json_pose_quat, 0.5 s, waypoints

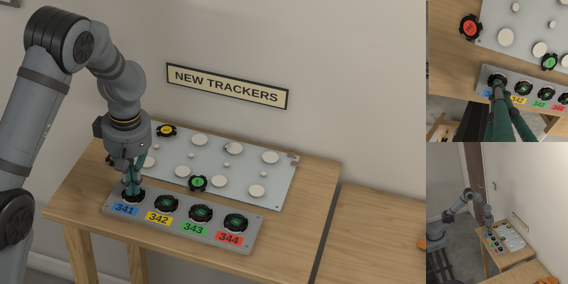R 565 8 34, -1 0 -100, 87 -50 -1, 2. Base. Camera -305 -474 1104, 69 23 -69, 33 -94 1
{"arm": {"position": [0.565, 0.008, 0.034], "rotation": [0.003, -0.866, -0.500, 0.004], "gripper": 0.002}, "base": [0.000, 0.000, 0.000]}

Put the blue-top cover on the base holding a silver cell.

{"arm": {"position": [0.632, 0.039, 0.045], "rotation": [-0.005, -0.860, -0.510, -0.032], "gripper": 0.057}}
